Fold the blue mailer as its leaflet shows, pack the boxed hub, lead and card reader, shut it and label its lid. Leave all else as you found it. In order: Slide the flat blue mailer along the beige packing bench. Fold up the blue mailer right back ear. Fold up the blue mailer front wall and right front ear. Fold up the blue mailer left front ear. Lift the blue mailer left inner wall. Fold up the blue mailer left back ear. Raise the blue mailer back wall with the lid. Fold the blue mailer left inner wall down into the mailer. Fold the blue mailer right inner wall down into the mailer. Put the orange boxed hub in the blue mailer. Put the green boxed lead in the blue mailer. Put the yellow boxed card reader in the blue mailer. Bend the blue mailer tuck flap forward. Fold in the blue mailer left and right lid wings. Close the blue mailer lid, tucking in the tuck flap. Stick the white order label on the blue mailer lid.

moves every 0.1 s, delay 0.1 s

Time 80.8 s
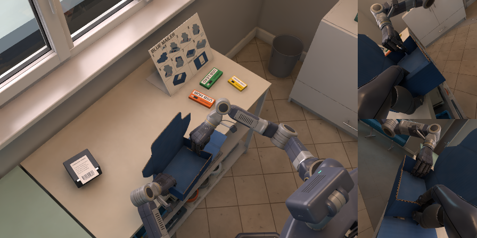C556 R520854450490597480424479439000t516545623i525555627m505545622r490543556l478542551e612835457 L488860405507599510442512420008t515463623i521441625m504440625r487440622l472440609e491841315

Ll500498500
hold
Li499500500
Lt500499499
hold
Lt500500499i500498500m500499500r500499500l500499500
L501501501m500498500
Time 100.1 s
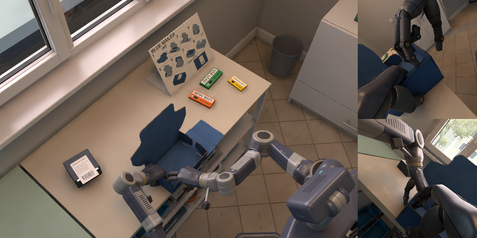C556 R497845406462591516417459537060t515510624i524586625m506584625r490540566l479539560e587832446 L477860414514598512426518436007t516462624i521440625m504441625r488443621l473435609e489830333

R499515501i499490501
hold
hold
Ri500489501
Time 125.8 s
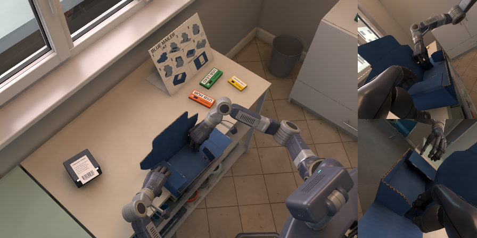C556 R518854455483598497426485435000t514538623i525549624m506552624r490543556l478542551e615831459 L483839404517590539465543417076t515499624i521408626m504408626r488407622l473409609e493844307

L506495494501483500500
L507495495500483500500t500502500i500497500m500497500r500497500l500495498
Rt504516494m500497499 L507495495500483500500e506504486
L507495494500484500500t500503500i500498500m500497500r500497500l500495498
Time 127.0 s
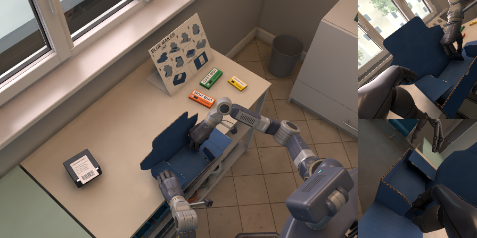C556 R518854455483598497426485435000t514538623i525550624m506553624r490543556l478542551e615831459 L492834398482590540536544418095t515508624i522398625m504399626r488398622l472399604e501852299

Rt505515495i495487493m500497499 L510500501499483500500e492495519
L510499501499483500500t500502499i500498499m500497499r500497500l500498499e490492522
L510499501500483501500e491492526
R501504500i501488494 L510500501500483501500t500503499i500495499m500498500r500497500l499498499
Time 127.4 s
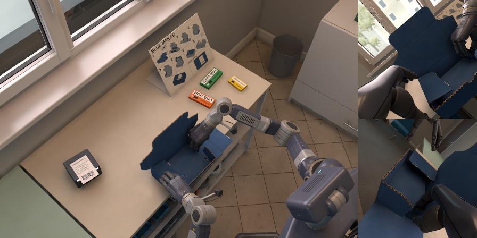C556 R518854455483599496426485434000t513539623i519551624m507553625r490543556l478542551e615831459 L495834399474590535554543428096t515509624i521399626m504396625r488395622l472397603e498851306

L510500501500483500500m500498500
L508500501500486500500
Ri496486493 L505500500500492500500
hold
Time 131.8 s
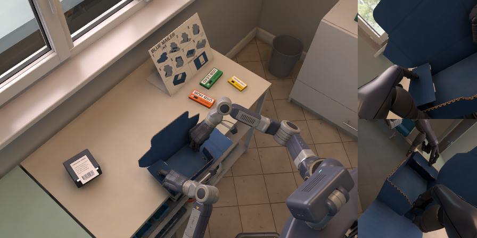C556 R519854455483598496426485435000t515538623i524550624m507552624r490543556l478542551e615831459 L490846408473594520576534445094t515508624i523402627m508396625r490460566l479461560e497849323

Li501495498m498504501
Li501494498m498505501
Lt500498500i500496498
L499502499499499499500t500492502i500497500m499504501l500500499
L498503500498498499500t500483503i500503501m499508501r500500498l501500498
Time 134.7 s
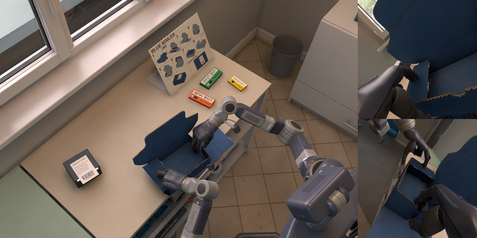C556 R523849451488598484415482450023t515526624i524564625m507566625r490541560l478540555e619831460 L489846408473595516581531450086t515503625i524403625m506402624r490459565l479460558e496847326

L500508500498501496500m501503503l500501501
Rr500500502l500500502 Lm502504502
Li500501500m502505502
Lm502506502
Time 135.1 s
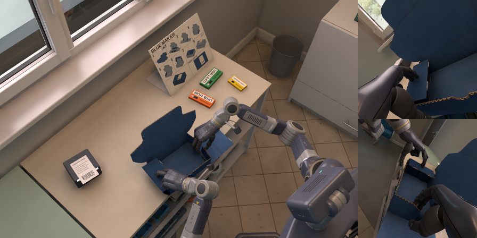C556 R524849450489598481413482455028t515525625i524568625m507568625r490540565l479539559e620832460 L489846408473595516581531450088t515504625i524402625m505400625r490459566l478461560e496847326

Lm502506502
Lm502507502
R499500500
Lm502507502
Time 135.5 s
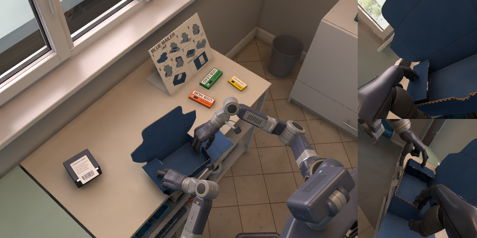C556 R524849450489598481413482454028t515525625i524568625m507568625r490540566l478539559e620832460 L489846408473595516581531450088t515504625i524403625m506400625r490459566l478461560e496847326

Lm502508502
R500500500
Lm502508502
Lm502509502
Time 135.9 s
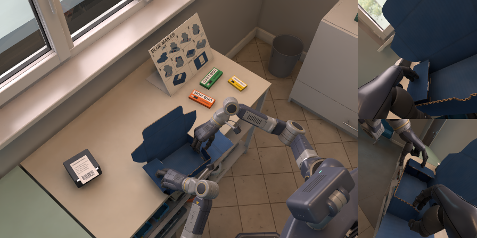C556 R524849450489598481413482454028t515525625i524568625m507568625r490540566l478539559e620832460 L489846408473595516581531450087t515504625i524403625m507401625r490459566l478461560e496847326

R498500501498501499500
R494499505494500496500 Lm501509502
R492500507492500494500
R494504503495500496500 Lm500509501
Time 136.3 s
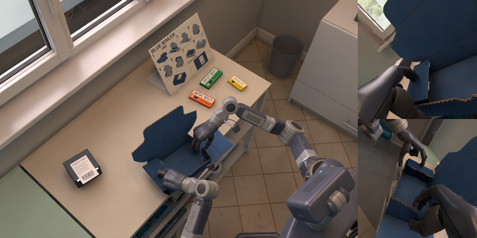C556 R523849451492597477412482455028t515525625i524568625m507568625r490540566l478539559e618831460 L489846408473595516581531450087t515504625i524403625m507401625r490459566l478461560e496847326

R499508500 Lm500510501
R502508498
R502506498i500499500
R501507498e503501500
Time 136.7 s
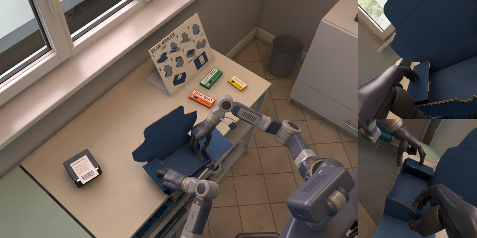C556 R522851451495596472412483456028t515525625i524568625m507568625r490540566l478539559e616832459 L489846409473595516581531450087t515504625i524403625m507402625r490459566l478461560e496847326

R501508498500500499500
R502509498 Lm500510502
R501510499
R500509500r500500502 Lm500511502
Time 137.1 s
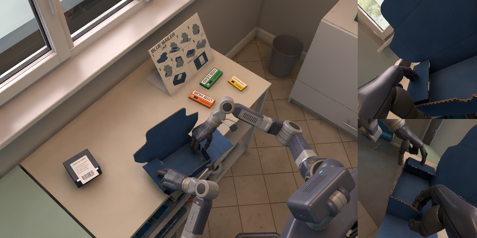C556 R523853450495596473412483456028t515525625i524567625m507568625r490540564l478539559e617832459 L489846408473595516581531450087t515504625i524403625m507401625r490459566l478461560e496847326

Rr500500503
Lm499512501
Rr499501504
R499506502t500502499r500501503 Lm499513501
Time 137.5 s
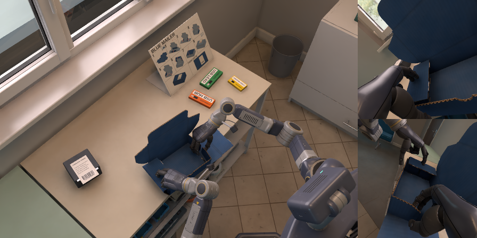C556 R523853450494596474412483456028t515525625i524567625m507568625r490540564l478539559e618832459 L489846408473595516581531450087t515504625i524403625m507401625r490459566l478461560e496847326

R498505503t501507499i500499500m500498500r500501501
R498502503t501511498i500497500m499496499r500501498l501500497
R498501502t501513497i499495499m499494498r500500497
R498500501t500507498r500500497l501501497 Lm500513501
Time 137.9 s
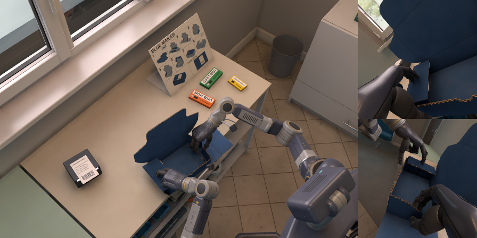C556 R522853451495596473412483456014t516535623i523564625m506564624r490540563l479539557e617832459 L488846409473595516581531450087t515504625i524403625m506402625r490459566l478461560e496847326

Rt500507498i499495499m500495499r500500497l501501497
Rt500505498r500500497
Rt500505499i500497500r500500497l500500498
Rt500504499i500497499m500498499r500501497l500500498
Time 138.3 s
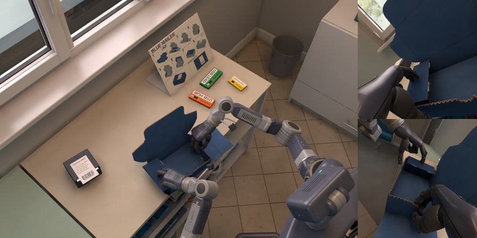C556 R522853451496596473412484456002t516542621i522560624m506559623r490540559l479540554e616832459 L488846409473595516581531450087t515504625i524403625m506402625r490459566l478461560e496847326

Rm500498500l500500498
Rt500500501i500499500l500501498
Rt500498501i500500501m500500501r499501499
Rt500499501l500501499
Rt500501500i500498500m500499500r499501499l500501499
Rt500502500m500498500r500501499 Lm500513502
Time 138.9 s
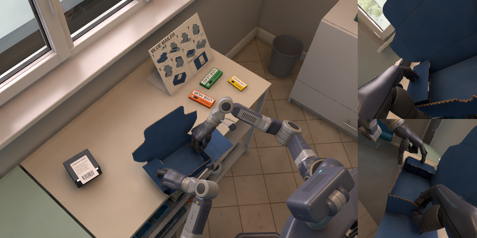C556 R522853451496596472412484456000t516543622i523558624m506558624r490542556l478541551e616832459 L488846409473595516581531450087t515504625i524403625m506402625r490459566l478461560e496846326

Rt500503499i500498499
Ri500497499m500498499
Ri500498500m500499500
Rt500500501i500499500m500501500
R500499500t500498500i500501500m500502500
R500496500498501502500t500497500i500503500m500504500 Lm500514501
R501493499496502504500m500502500
R504494498494503507500i500501500
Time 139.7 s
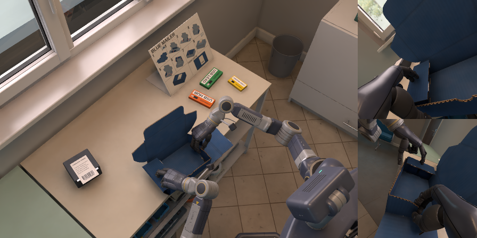C556 R522852451495596472412482457002t515542622i523559624m506558623r490543556l478542551e617832459 L488845409473595516581532450087t515504625i524403625m506402625r490459566l478461560e496846326

R506497497493503507500t500496501m500501501r500499502l500499501
R504498498t500494502i500501501m500502502r500498506l501498505
R501499499499500502500t500493502m500503502r500500505l500499504
Rt500495502i501502501r500499503l501498503
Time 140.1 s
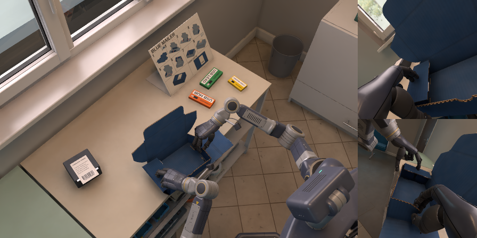C556 R524850450485592464412471462010t515536623i523561625m506560625r490541560l478540554e621837458 L488845409473595516581531450087t515504625i524403625m506402625r490459566l478461560e496846326

Rt500502501i501495500m500495500r500499506l501499505
Rm500495500r500499505
Rt500505500i500494500m500495500
Rt500505500i500494500m500495500
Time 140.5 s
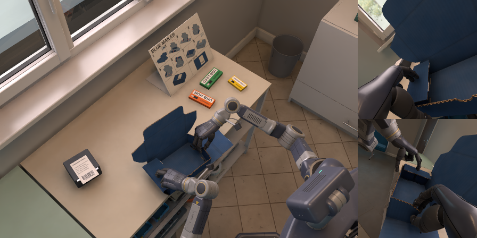C556 R524850451485592464412471462007t515535625i524558626m506558625r490540565l479539559e621837458 L488846409473595516581531450087t515504625i524403625m506402625r490459566l478461560e496846326

Rt500505500i500494500m500495500
Rm500495500 Lm501515500
Rt500506497i499497498m500498498
Rt501512495i498495497m500497497r500500497l500500498
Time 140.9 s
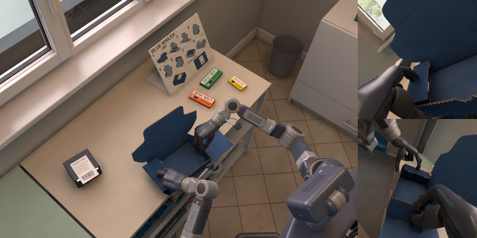C556 R524850451485592464412471462000t515538625i525553626m506553626r490540566l479539560e621837458 L488846409473595516581531450087t515504625i524403625m506402625r490459566l478461560e496846326

Rt502516493i498494497m500495496
Rt501514495r500500497l501500497
Ri498493497r500500497l501501497
Rr500500497
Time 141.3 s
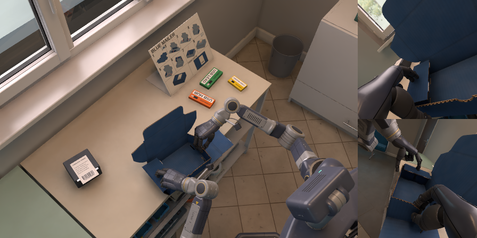C556 R524850451485592464412471462000t515540624i524553625m506554625r490540563l479539557e621837458 L488846409473595516581531450086t515504625i524403625m506403625r490459566l478461560e496846326

Rr500500497l500500498
Rr500500497l500500498 Lm500515501
hold
Rr500501497l500501498
hold
Rt502515494i498492497m499493496
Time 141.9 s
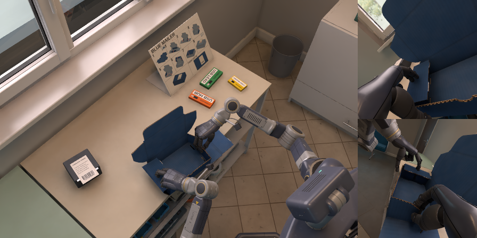C556 R524850451485592464412471462000t515540624i524553625m506554625r490541558l479540552e621837458 L488846409473595516581531450086t515504625i524403625m506402625r490459566l478461560e496846326

R500502500r499501499l500501499
R500503500t502516494
R499504500r500501499l500501499 Lm501515502
R499504500
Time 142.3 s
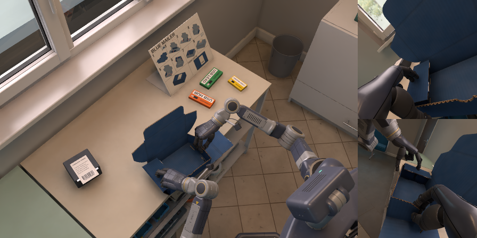C556 R524851451485592464412471462000t516541624i524553625m506553624r490542556l478541551e621838457 L488845409473595516581531450086t515504625i524403625m507403625r490459566l478461560e496846326

R499503500
R500504500 Lm500515501
R500503500t500514495i497490496m500495498r499501500
R500502499500500499500
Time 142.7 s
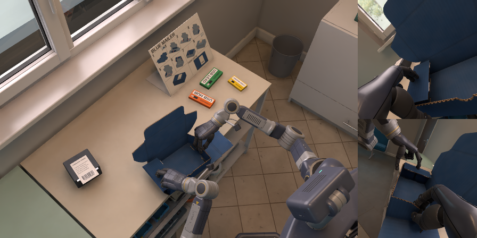C556 R523852451485592464412470462000t516542624i525554626m506552624r490542556l478542551e621838457 L488845409473595516581532450086t515504625i524403625m507403626r490459566l478461560e496846326

R500502499 Lm499515501
hold
Rt500511496i497492497m500496499
R500503499t499509496i498493497m500497499 Lm500515500
R501504498t499507497m500498499
R501505498t499506498i499494498
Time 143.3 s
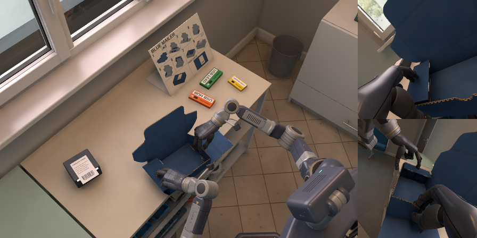C556 R523852451485592465412471462000t516541624i524554625m506553624r490543556l478542551e621838457 L488845409473595516581532450086t515504625i524403625m506403625r490459566l478461560e496846326

R502506497i498494498m500499499
R502507496t499506498
R502508496t499505498m500498500
Rm500498500
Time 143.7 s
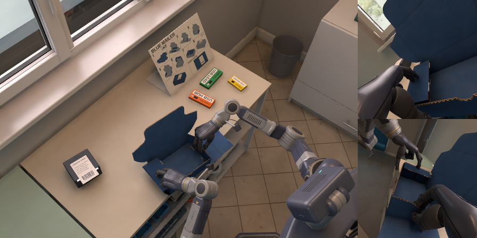C556 R524852451484592465412470462000t516541624i524554626m506554625r489543556l478542551e621839457 L488845409473595516581532450086t515504625i524403625m507403625r490459566l478461560e496846326

Rt499504499 Lm499514501
hold
Rl500500501
Ri499495498r500500501 L501507499497501495500t500501500i500499500m500513501
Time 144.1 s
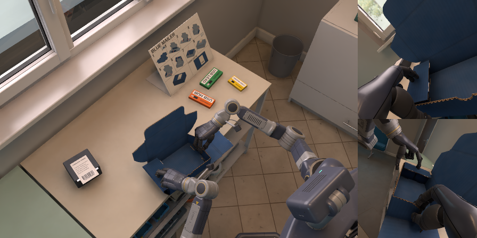C556 R524852451484592465412470462000t515541624i524554626m506554625r489543556l478542551e621839457 L488845409473595516581532450086t515504625i524403625m506403625r490459566l478461560e496846326

Rl501500501 L499496499495503492500
L497487498495506491500
L496483498496510492500
L495485497498513495500t501499500i500501500m500495500
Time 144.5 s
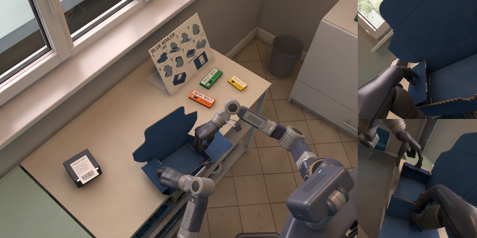C556 R524852451484592465412470462000t515541624i524554625m506555625r490543557l479542552e622839457 L488842408482597513579522443082t514505624i524402625m506414626r490459566l478461560e495844327

L494491497499517497500m500489499
L493496496500519499500t500499500m500490499
L492498496501519499500m500494499
Rm500496498 L492498497501519499500t500499500i500501500m500498500e499502481
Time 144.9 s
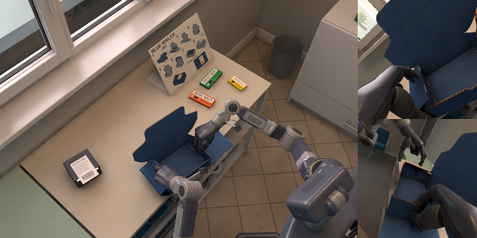C556 R524852451484592466412470462000t515541624i524554625m506555626r490543557l479542552e622839457 L485839407490598515560519422086t515504625i524403625m506404625r490459566l478461560e493844320

Re500499501 L492498497500519499500
L492498496501519499500i500502500m500501500
R502507497 L492498496501519499500i500501500
L492499497501519500500t500499500i500502500
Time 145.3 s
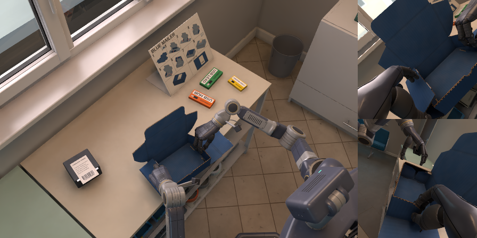C556 R524852451484592466412470462000t515541624i524554625m506555625r490543557l479542552e622838457 L482838406496598518535518408084t515503625i524405625m506404625r490459566l478461560e493844314

L492498497501519500500i500500501
L492498497500519499500m500501500
L492498497500519499500
L492499497501519500500i500499500
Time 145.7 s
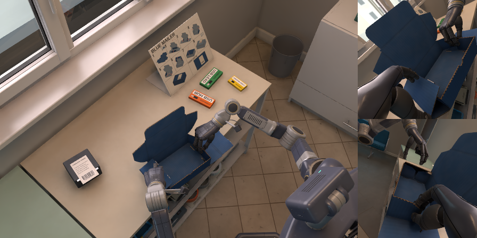C556 R524852451484592466412470462000t515541624i524554625m506554625r490543557l479542552e622838457 L478837405502598519508519402082t515502625i524404626m506405625r490459566l478461560e492842313

L493499497501519500500t500492501i499503500m500504500r500500499l501499499
L493500498502518499500t500498500i500502499m500502500r500501500l501500500
L493503501506517497500t500499500i500499500
L494506503509516496500t500490500i500503500m500506500r500500498l500500498
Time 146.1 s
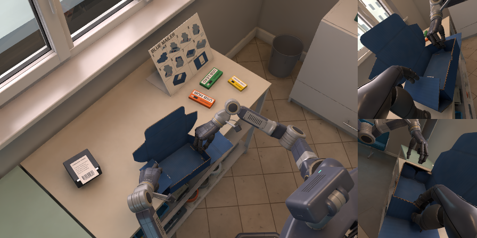C556 R524852451484592466412470462000t515541624i524554625m506554625r490543557l479542552e622838457 L475837404508597521484522404076t515498625i524407626m506407625r490460566l479461560e491840315

L495508504510516495500t500501500i500501500m500501500r500499500l500500499
L494508504510516495500t500492500i500506500m500505500r500499499l500500499
L494507504510515495500t500504499i500501500m500498500r500500501l500500501
L494507504510515496500t500504499i500499500m501500500
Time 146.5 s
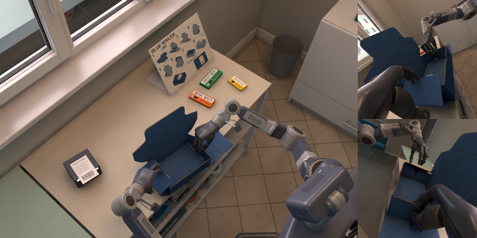C556 R524852451484592466412470462000t515541624i524554625m506554625r490543557l479542552e622838457 L473840406522592532464538415068t515493625i524410626m506411625r490459565l479461559e492842319

L494508504510516496500t500504499i500500499m500499500
L495507504509515495500t500498500i500503500m500502500
L498507504508511495500t500499500i500499500m500501500
L501506505508508496500t500489500i500504500m500506499r500500499l500500499
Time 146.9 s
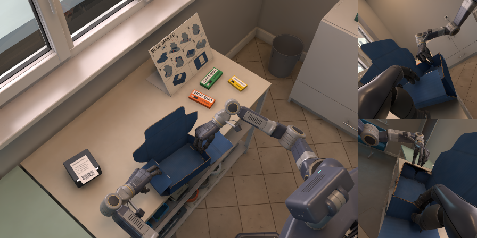C556 R524852451484592466412470462000t515541624i524554625m506554625r490543557l479542552e622838457 L471843409538584539449554433070t515495624i524410626m506411625r490460566l479461559e491838327

L503507506507505496500t500496500m500504500r500500501l500500501
L506506506505503496500t500496500m500505500r500500501
L508505506502503497500t500497500m500501500l501500500
Rt501504499 L510503508501505499500t500489499i500505500m500505499r500500498l500500498
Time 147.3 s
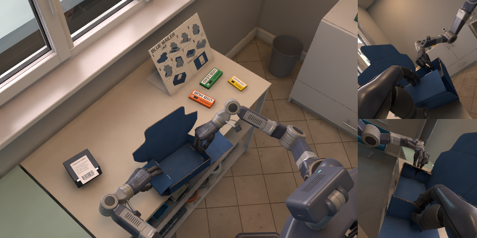C556 R524852451484592466412470462000t515541624i524554625m506554625r490543557l479542552e622838457 L474846411545578543448562441059t515489624i524414625m506417625r490460566l479461560e492839331

L512501509500506501500t501478497i499511500m500510499r500500497l501500497
L514501509499507501500t502472494i499514499m499513498r500500497
L514501509498507501500t500509501i500499500m500498501r500500502l500500502e499490511
L512500509499506501500t499520502i501494500m500493501r500500502l500500502
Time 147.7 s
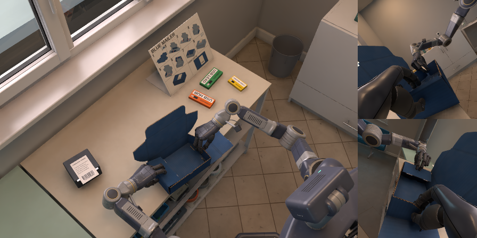C556 R524852451484592466412470462000t515540624i524554625m506554625r490543557l479542552e622838457 L478846415548579538443561445028t516469622i523426625m506426624r490460564l479461557e493837335

L508500505500503501500t499523502r500500502
Lt499513500
hold
L500500499500500500500t500502500
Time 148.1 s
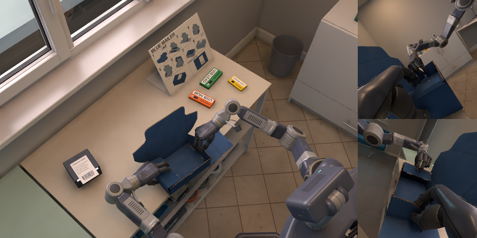C556 R524852451484592466412470462000t515540624i524554625m506554625r490543557l479542552e622838457 L481846417548580536440560447062t515495624i524419625m506418625r490460566l479461559e493835337

Lt500498500m500501500
Lt500496500
Lt500494500
Lt501493500
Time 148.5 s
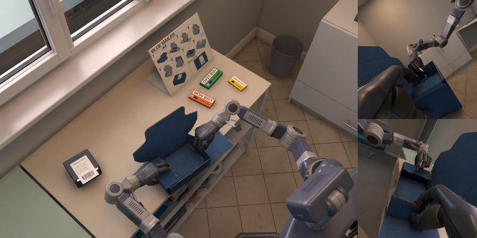C556 R524852451484592466412470462000t515540624i524554625m506554625r490543557l479542552e622838457 L481847416548580536440560447061t515495624i524418625m506419625r490460566l479461559e492835337

L501499500t501492500
Lt501493500
Lt500494500
Lt500494500
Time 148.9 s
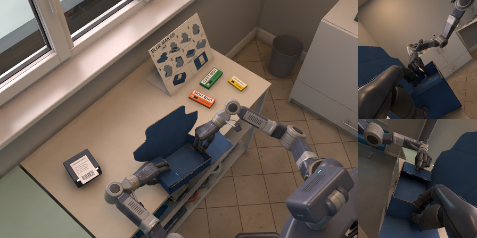C556 R524852451484592466412470462000t515540624i524554625m506554625r490543557l479542552e622838457 L481846417548580536440560447056t515490624i524418625m506419625r490460566l479461559e492835337

hold
hold
hold
L502501500496498505500t500498500i500502500m500502500
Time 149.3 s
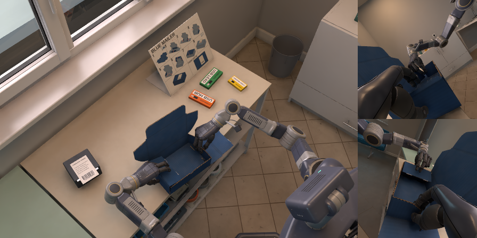C556 R524852451484592466412470462000t515540624i524553625m506554625r490543557l479542552e622838457 L481846416548580536440560447053t515487624i524418625m506419625r490460566l479461559e492835337

L502503500491497510500t500493500i500503500
Ri499496499 L502504500490498511500t500492500i500504500m500503500r500500498l500500499
L502503500492500510500i500503500m500503500
L501503500493500508500t501494500i500503500m500504500l500500498
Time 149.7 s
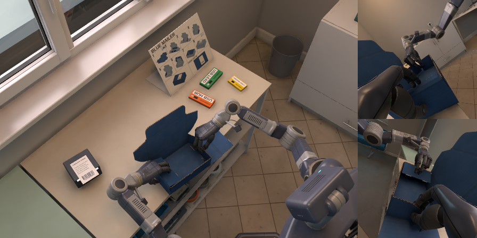C556 R524852451484592466412470462000t515540624i524554626m506554625r490543557l479542552e622838457 L481848416536589527434545439046t514483624i524422625m506421625r490460565l479461559e492835336

L501502500494500507500t501494499i500504500m500505499r500499499
L501502500495500506500i500504500
L500502499495500506500t501494499i500504500m500504500
L500502499495500506500m500504500
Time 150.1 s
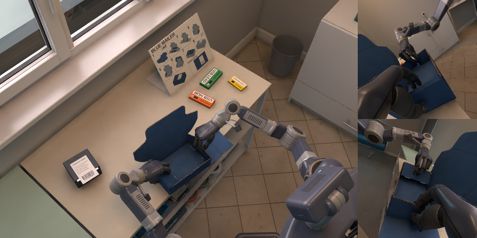C556 R524852451484592466412470462000t515540624i524554626m506554625r490543557l479542552e622838457 L480850416526595518430531436037t515478624i524427625m506426624r490459563l479461557e491832336

L500502499496500505500t500495500i500502500
L500502499496499504500t500495500i500503500m500503500r500500499
L500501499497499503500t500495499m500504499
L499501498497499503500t500494499i500503499l500499500
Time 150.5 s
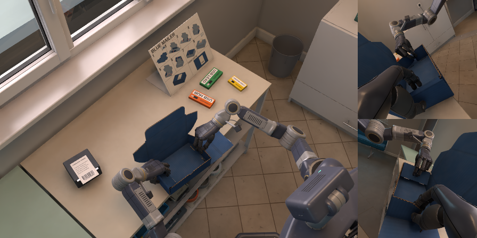C556 R524852451484592466412470462000t515540624i524554626m506554625r490543557l479542552e622838457 L480850416520597512429523434032t515476624i524429625m506428625r490459563l479461557e490831336

L499501498498499503500t500494499i499504499m500505499
L499501498499500502500
hold
L499500498500501500500t500496499i500503500m500504499
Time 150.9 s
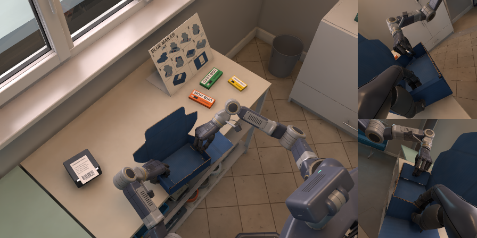C556 R524852451484592466412470462000t515541624i524554626m506554625r490543557l479542552e622838457 L479851415517598510428519433026t515472624i523432625m506431624r490459562l478460557e490831336

L498500498500502499500t500495499l501500499
L498500498501502499500i500503500m500505499
L498500499501502499500t500495499i500504499m500505499
L498500498t500494499i500505499m500506499
